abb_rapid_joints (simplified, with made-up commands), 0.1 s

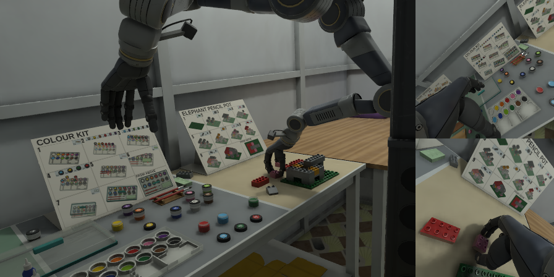R joints 24 -29 -11 101 -21 -38 25, 324 -255 23, 0 0 -100, 88 -48 0, 42, tips 15 18 124, 24 75 125, 6 76 125, -10 40 66, -21 39 60. L joints -2 102 102 113 -68 -98 -129, 363 400 330, 0 0 -100, -95 30 0, 96, tips 15 12 123, 21 -106 124, 4 -106 125, -13 -107 122, -28 -104 102. Torso joints 732. Base. Camera -95 856 422, 53 -82 -21, -85 -52 -9
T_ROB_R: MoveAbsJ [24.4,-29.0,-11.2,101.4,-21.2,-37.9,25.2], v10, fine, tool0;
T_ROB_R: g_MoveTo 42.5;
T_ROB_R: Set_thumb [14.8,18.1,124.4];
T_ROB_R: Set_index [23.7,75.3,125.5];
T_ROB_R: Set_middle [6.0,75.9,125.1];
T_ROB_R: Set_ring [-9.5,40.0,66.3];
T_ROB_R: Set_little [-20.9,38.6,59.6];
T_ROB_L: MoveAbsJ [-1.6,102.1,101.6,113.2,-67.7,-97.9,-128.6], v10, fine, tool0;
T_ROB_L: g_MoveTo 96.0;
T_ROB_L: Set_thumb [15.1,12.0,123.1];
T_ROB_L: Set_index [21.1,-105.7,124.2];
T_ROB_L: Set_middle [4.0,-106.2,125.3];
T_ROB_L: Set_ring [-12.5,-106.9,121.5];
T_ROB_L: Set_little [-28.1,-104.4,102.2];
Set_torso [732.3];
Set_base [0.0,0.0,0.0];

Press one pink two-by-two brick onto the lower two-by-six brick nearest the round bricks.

T_ROB_R: MoveAbsJ [24.5,-28.9,-11.3,100.7,-21.5,-37.2,25.5], v40, fine, tool0;
T_ROB_R: g_MoveTo 19.2;
T_ROB_R: Set_thumb [14.8,30.3,124.4];
T_ROB_R: Set_index [23.7,63.3,125.5];
T_ROB_R: Set_middle [6.0,64.6,125.1];
T_ROB_R: Set_ring [-9.6,40.1,66.5];
T_ROB_R: Set_little [-20.6,38.6,59.6];
T_ROB_L: Set_thumb [15.0,12.0,123.1];
Set_base [0.1,0.1,0.0];
